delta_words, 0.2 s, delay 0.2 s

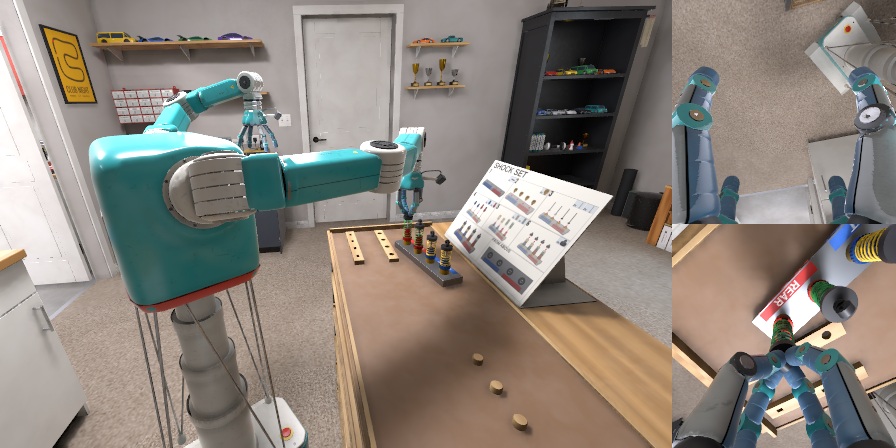R 213 325 895, 1 100 -1, -95 0 -30, 0, tips 0 -6 123, 11 0 123, 0 8 122, -9 0 123. L -292 148 1152, -1 100 -1, 61 0 -79, 126, tips 0 73 123, 73 0 123, 0 -73 123, -73 0 123. Base. Camera 1327, -1 37 93, 100 4 0

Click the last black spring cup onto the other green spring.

R down 6 close 1t500514492i481498488m500483489r521498486 B500500500
